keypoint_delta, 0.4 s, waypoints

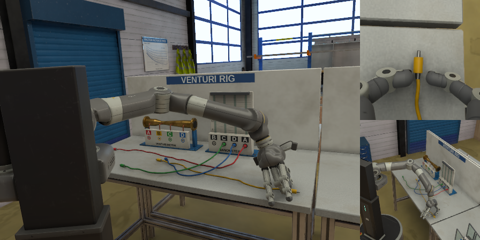R 363 468 917, 37 88 -28, -51 -6 -86, 18, tips 0 -22 158, 30 125 157, 0 19 160, -30 125 157. Base. Camera 479, -1 20 98, 100 6 0

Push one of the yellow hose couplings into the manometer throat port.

R501507500494498490506500509t500504500i500500500m500492500r500500500
